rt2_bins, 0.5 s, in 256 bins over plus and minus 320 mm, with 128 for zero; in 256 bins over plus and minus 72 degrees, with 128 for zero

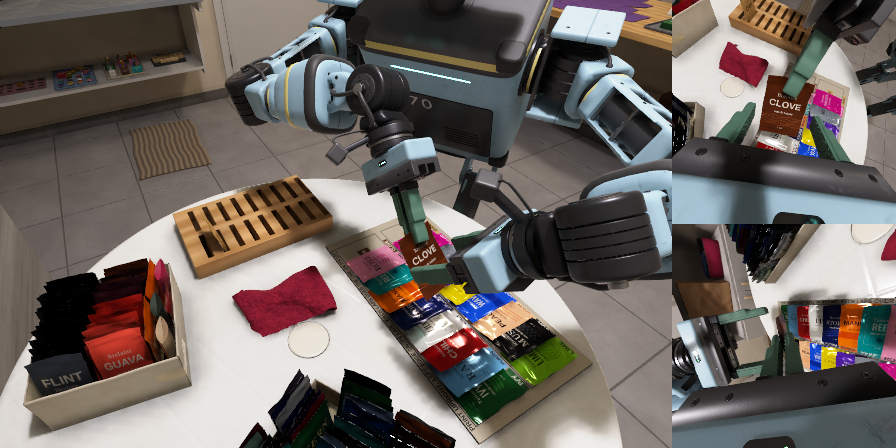R 579 146 182, 45 57 -69, -22 -68 -70, 5. L 597 191 176, -22 -68 -70, -95 30 0, 76. Base. Camera 991 267 570, -64 -39 -66, -52 85 0

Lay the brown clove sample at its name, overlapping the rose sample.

0 128 128 128 128 128 128 241 126 123 123 128 129 128 78 128 128 128
